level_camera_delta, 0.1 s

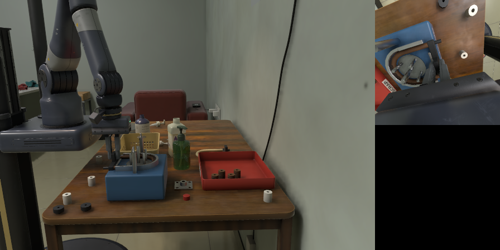R -237 298 886, 0 100 0, -100 0 -2, 13. Base. Camera 414, 0 23 97, 100 2 0

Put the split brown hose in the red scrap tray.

R500500500500500500487 B500500500
